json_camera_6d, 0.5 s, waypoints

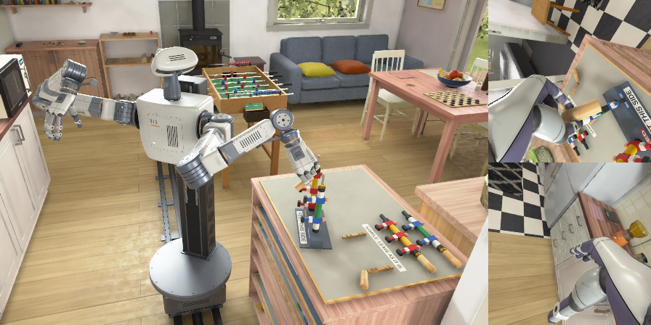R -654 -118 1353, -2 87 49, -33 46 -82, 96, tips 15 -12 123, 21 106 124, 4 106 125, -13 107 122, -28 104 102. L 210 55 1216, 43 57 70, -21 -69 69, 9, tips 15 -30 124, 15 -63 125, 7 -45 62, -10 -43 56, -22 -42 51. Base. Camera 932, 2 -87 -49
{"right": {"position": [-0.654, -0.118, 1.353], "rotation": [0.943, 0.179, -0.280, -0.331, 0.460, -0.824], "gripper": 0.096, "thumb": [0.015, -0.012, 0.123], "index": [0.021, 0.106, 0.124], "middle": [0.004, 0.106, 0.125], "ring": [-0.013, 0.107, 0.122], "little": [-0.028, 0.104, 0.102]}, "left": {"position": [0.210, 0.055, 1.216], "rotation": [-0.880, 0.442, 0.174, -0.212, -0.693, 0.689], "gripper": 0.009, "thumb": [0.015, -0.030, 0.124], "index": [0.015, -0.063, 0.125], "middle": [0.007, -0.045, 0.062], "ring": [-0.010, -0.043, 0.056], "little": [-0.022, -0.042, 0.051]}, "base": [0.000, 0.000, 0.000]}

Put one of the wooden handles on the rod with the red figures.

{"right": {"position": [-0.654, -0.118, 1.353], "rotation": [0.943, 0.178, -0.280, -0.331, 0.460, -0.824], "gripper": 0.096, "thumb": [0.015, -0.012, 0.123], "index": [0.021, 0.106, 0.124], "middle": [0.004, 0.106, 0.125], "ring": [-0.013, 0.107, 0.122], "little": [-0.028, 0.104, 0.102]}, "left": {"position": [0.242, -0.050, 1.267], "rotation": [-0.485, 0.857, 0.176, -0.586, -0.467, 0.662], "gripper": 0.000, "thumb": [0.018, -0.064, 0.109], "index": [0.022, -0.030, 0.109], "middle": [0.007, -0.045, 0.062], "ring": [-0.010, -0.043, 0.056], "little": [-0.021, -0.041, 0.051]}, "base": [0.000, 0.000, 0.000]}
